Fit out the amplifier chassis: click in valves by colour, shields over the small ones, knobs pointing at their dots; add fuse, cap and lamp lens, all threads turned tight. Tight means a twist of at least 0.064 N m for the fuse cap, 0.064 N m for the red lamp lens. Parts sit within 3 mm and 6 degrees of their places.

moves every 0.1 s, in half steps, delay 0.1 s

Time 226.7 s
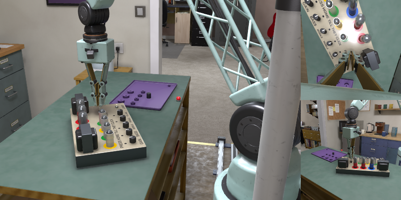C522 R449622557500600500404500527004e506455495

R500508500
R500508500
R500506500
hold
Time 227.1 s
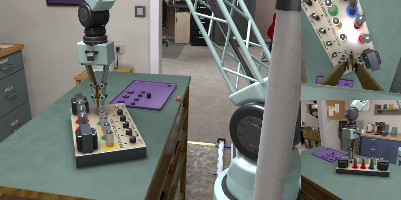C522 R449624557500600500404500527004e505455496

hold
hold
R500508500
R500516500
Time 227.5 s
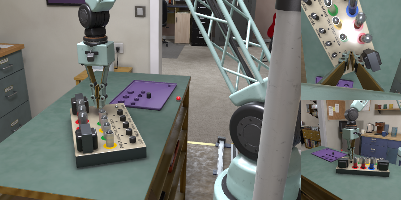C522 R449625557500600500404500527004e505456496

R500518500
R500510500
R500504500
hold
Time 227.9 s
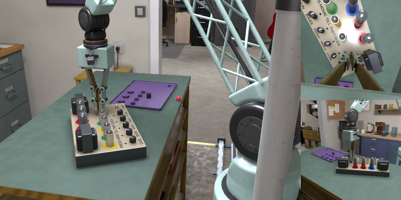C522 R449628557500600500404500527004e504457497

hold
hold
R500500500500500500510
R500500500500500500509
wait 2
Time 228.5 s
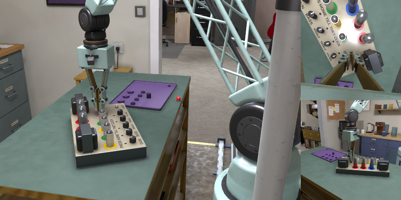C522 R449628557500600500404500527010e504457497

hold
hold
hold
hold
